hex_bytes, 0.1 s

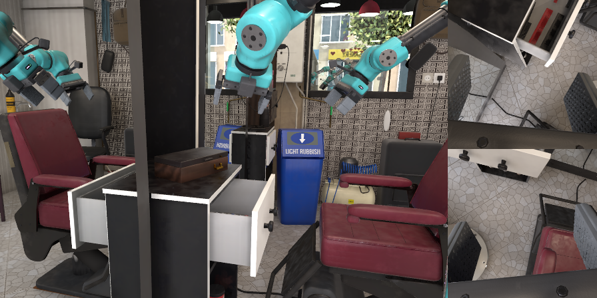R 378 70 1155, -60 79 10, -10 -19 98, 94. L 36 40 794, -19 74 65, 98 20 6, 94. Camera 509, 0 19 98, 100 -1 0

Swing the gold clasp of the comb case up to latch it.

80080080080080080000087B81E8AE83187B883000
